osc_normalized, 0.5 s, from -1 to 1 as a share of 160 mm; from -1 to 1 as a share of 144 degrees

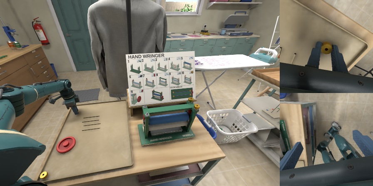R 337 -300 347, 0 0 -100, -69 -72 0, 110. L 445 619 23, 0 -1 -100, 68 73 0, 22. Base. Head 21 36. Camera 111 32 563, 75 29 -59, 36 -93 0

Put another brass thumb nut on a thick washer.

[0.000, 0.000, 0.000, 0.000, 0.000, 0.000, -1.00, 0.027, -0.320, 0.361, 0.000, 0.001, 0.092, 0.98, 0.000, 0.000, 0.000, 0.000, 0.000]
